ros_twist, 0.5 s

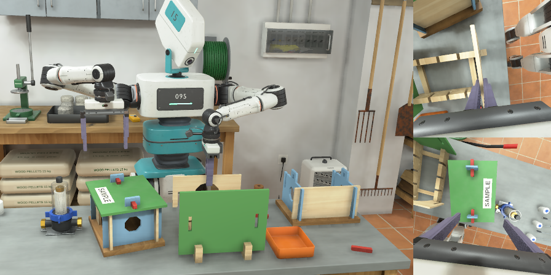R 419 -336 1111, 0 0 -100, 0 -100 0, 128. L 407 57 938, 0 -1 -100, -99 12 0, 9. Base. Camera 1951 -443 1592, -92 29 -28, 29 96 4

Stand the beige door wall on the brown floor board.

right_twist: {linear: {x: 0.000, y: 0.000, z: 0.000}, angular: {x: 0.00, y: 0.00, z: 0.00}}
right_gripper: {position: 0.128}
left_twist: {linear: {x: 0.007, y: 0.120, z: 0.153}, angular: {x: 0.00, y: 0.00, z: 0.00}}
left_gripper: {position: 0.001}
cmd_vel: {linear: {x: 0.000, y: 0.000}, angular: {z: 0.000}}
